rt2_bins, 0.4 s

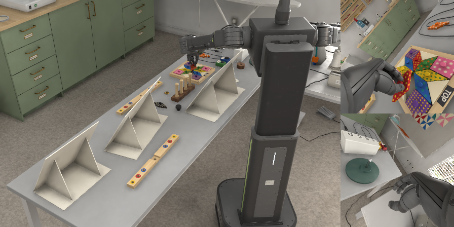R 654 -274 175, 0 0 -100, 99 -14 0, 26, tips 13 20 104, 20 59 106, 6 59 105, -8 34 55, -18 33 50. L 602 342 102, -1 -1 -100, -76 -65 1, 7, tips 12 -28 105, 20 -45 105, 5 -50 106, -9 -35 51, -18 -33 47. Base. Camera -1634 577 1249, 82 -3 -56, -4 -100 -1

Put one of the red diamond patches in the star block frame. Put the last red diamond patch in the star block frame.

0 128 128 128 128 128 128 171 128 128 128 128 128 128 128 128 128 128 128 128 128 128 128 131 133 102 128 129 151 255 128 128 128 128 128 128 128 128 128 128 128 128 128 128 128 128 128 128
